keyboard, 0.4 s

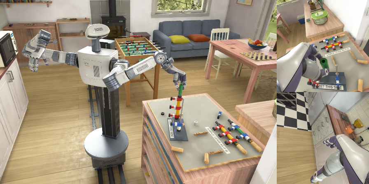R -674 576 1350, 0 100 0, -33 0 -94, 96, tips 15 -12 123, 21 106 124, 4 106 125, -13 107 122, -28 104 102. L 264 583 1088, 14 91 -38, -95 1 -32, 7, tips 15 -31 124, 15 -62 125, 7 -45 64, -10 -42 58, -22 -41 52. Base. Camera 932, 1 49 87, 100 -2 0

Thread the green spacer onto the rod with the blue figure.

L> d5 r1 s13 q3 x7
